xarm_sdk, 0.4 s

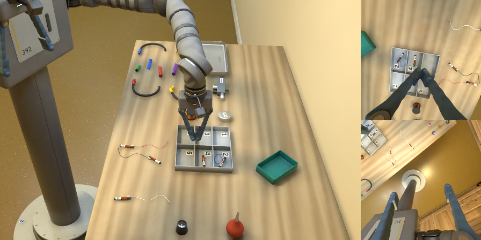R 330 -220 457, 0 0 -100, 1 -100 0, 124. L 651 83 121, 8 -2 -100, -88 -47 -6, 0. Camera 1040 -730 944, -37 67 -64, 86 50 3
right.set_servo_cartesian([330.1, -219.8, 457.2, -179.9, 0.1, 0.5])
right.set_gripper_position(850)
left.set_servo_cartesian([651.5, 83.4, 120.9, -176.4, -3.1, -62.0])
left.set_gripper_position(0)

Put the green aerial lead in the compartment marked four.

right.set_servo_cartesian([330.2, -219.9, 457.1, -179.9, 0.1, 0.5])
left.set_servo_cartesian([667.9, 66.5, 68.8, -176.5, -3.1, -62.0])
